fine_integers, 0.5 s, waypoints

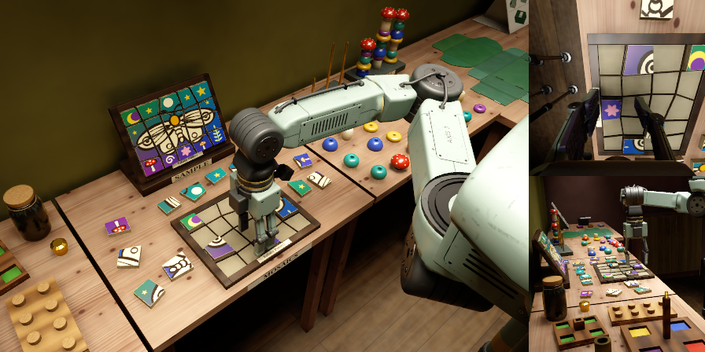R 552 59 741, 0 0 -100, 100 -6 0, 55. Base. Camera 151 433 1418, 52 -51 -69, -68 -73 3
55208,5930,74113,22912,21484,-22,5499,0,0,0

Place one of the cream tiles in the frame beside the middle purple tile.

60916,18269,73766,23112,21229,-45,5500,2,11,2
